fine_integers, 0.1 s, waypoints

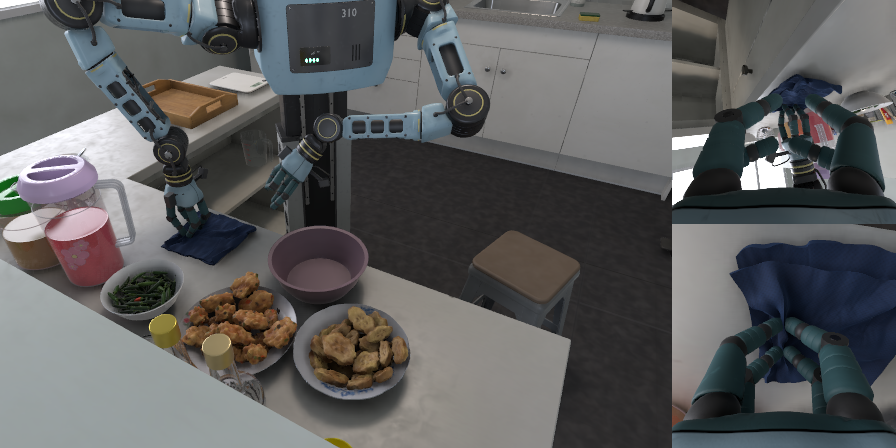R 184 -380 17, 0 0 -100, 62 79 0, 0, tips 18 -8 131, 19 7 132, -19 6 132, -19 -9 132. L 193 -183 81, 1 -70 -71, 96 -20 21, 23, tips 19 30 131, 19 -9 131, -19 -13 105, -19 12 106. Camera 1120 -270 678, -77 21 -60, 27 96 -1
18376,-37970,1707,10245,29655,-11,0,1844,-751,13135,1857,742,13200,-1857,645,13232,-1857,-864,13200,19320,-18326,8091,19618,14651,-5929,2279,1851,2953,13105,1857,-945,13087,-1857,-1292,10538,-1857,1232,10577

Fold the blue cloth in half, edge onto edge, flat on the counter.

18286,-38018,1439,10243,29701,-107,28,1843,2087,11350,1857,-3238,10113,-1857,-3386,9986,-1857,3130,10165,19898,-16666,10859,19614,14723,-6025,2219,1851,2960,13101,1857,-911,13062,-1857,-1299,10529,-1857,1239,10569
